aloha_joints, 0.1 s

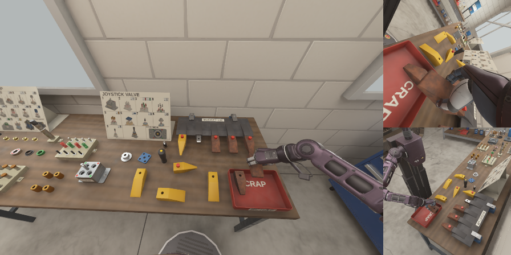R joints 57 60 -70 97 105 -56 -81, 473 -194 134, 27 5 -96, -15 99 0, 38, tips 13 15 105, 20 65 106, 6 65 105, -9 36 47, -18 35 43. Torso joints 788. Base. Camera 131 12 651, 68 18 -71, 25 -97 -1
[0.997, 1.052, -1.227, 1.697, 1.834, -0.978, -1.408, 0.47, 0.013, 0.015, 0.105, 0.020, 0.065, 0.106, 0.006, 0.065, 0.105, -0.009, 0.036, 0.047, -0.018, 0.035, 0.043, 0.788, 0.000, 0.000, 0.000]

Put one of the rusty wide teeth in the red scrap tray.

[1.006, 1.046, -1.229, 1.704, 1.824, -0.980, -1.389, 0.28, 0.016, 0.058, 0.086, 0.017, 0.042, 0.099, 0.005, 0.043, 0.097, -0.009, 0.037, 0.047, -0.018, 0.036, 0.043, 0.788, -0.011, -0.027, -0.051]
